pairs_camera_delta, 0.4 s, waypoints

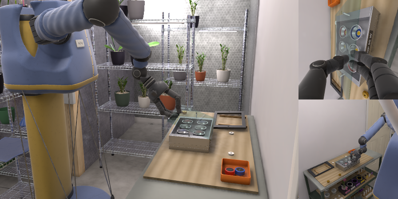R 134 59 1353, 69 72 -1, -67 65 36, 0, tips 0 -9 173, 15 13 177, -15 12 178. Base. Camera 551, -1 -97 -26

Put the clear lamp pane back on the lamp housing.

position x=-1 y=+10 z=+2 rotation rx=+0.0 ry=+0.0 rz=+0.1 thumb thumb_x=+0 thumb_y=+16 thumb_z=-9 index index_x=+0 index_y=-13 index_z=-5 middle middle_x=+0 middle_y=-12 middle_z=-5 | base forward=+0 left=+0 turn_left=+0.0
